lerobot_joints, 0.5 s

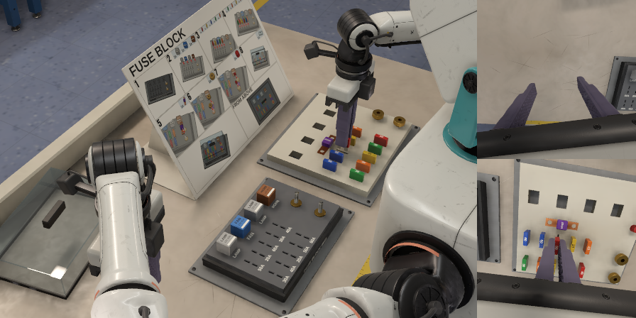R joints 79 61 -78 116 -93 94 46, 407 -275 39, 0 0 -100, 13 -99 0, 8. L joints 136 67 -125 113 -71 91 60, 391 334 146, 0 -1 -100, 32 -95 0, 80. Torso joints 300. Base. Camera -100 726 953, 46 -59 -66, -79 -62 0
{"right_j1.pos": 79.2, "right_j2.pos": 61.5, "right_j3.pos": -77.9, "right_j4.pos": 115.6, "right_j5.pos": -93.5, "right_j6.pos": 94.4, "right_j7.pos": 46.1, "right_grip.pos": 6, "left_j1.pos": 135.8, "left_j2.pos": 66.8, "left_j3.pos": -124.8, "left_j4.pos": 113.3, "left_j5.pos": -71.3, "left_j6.pos": 91.0, "left_j7.pos": 59.9, "left_grip.pos": 63, "t1.pos": 299.5, "forward.pos": 0.0, "left.pos": 0.0, "turn_left.pos": 0.0}

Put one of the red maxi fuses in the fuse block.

{"right_j1.pos": 84.7, "right_j2.pos": 47.1, "right_j3.pos": -75.1, "right_j4.pos": 116.5, "right_j5.pos": -88.3, "right_j6.pos": 101.4, "right_j7.pos": 61.8, "right_grip.pos": 0, "left_j1.pos": 135.8, "left_j2.pos": 66.8, "left_j3.pos": -124.8, "left_j4.pos": 113.3, "left_j5.pos": -71.3, "left_j6.pos": 91.0, "left_j7.pos": 59.9, "left_grip.pos": 63, "t1.pos": 299.5, "forward.pos": 0.0, "left.pos": 0.0, "turn_left.pos": 0.0}
